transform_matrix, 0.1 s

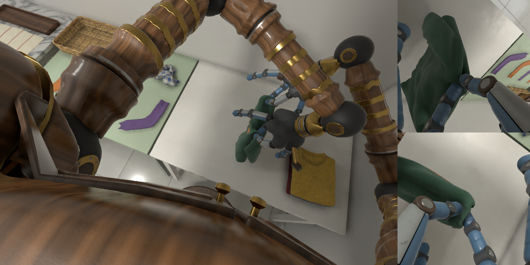R 585 -83 303, -7 45 -89, 97 -19 -17, 0, tips 0 -17 176, 116 0 177, 0 3 179, -115 0 177. L 421 -80 295, 9 44 -89, -97 24 2, 0, tips 0 3 178, 115 0 177, 1 -16 175, -116 0 177. Base. Camera 93 19 916, 38 16 -91, 37 -93 0
right matrix: 0.246 0.967 -0.067 0.585 0.874 -0.191 0.446 -0.083 0.419 -0.168 -0.892 0.303; gripper: 0.000; thumb: 0.000 -0.017 0.176; index: 0.116 0.000 0.177; middle: 0.000 0.003 0.179; ring: -0.115 0.000 0.177
left matrix: -0.219 -0.971 0.092 0.421 -0.867 0.237 0.438 -0.080 -0.447 0.016 -0.894 0.295; gripper: 0.000; thumb: 0.000 0.003 0.178; index: 0.115 0.000 0.177; middle: 0.001 -0.016 0.175; ring: -0.116 0.000 0.177
base: 0.000 0.000 0.000

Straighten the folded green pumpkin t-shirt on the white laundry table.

right matrix: 0.289 0.956 -0.049 0.586 0.848 -0.232 0.477 -0.092 0.445 -0.179 -0.878 0.316; thumb: 0.000 0.002 0.164; middle: 0.000 -0.032 0.152; ring: -0.116 0.000 0.177
left matrix: -0.266 -0.956 0.122 0.422 -0.837 0.292 0.464 -0.083 -0.479 0.022 -0.878 0.309; thumb: 0.000 -0.020 0.162; middle: 0.000 0.011 0.157; ring: -0.116 0.000 0.176
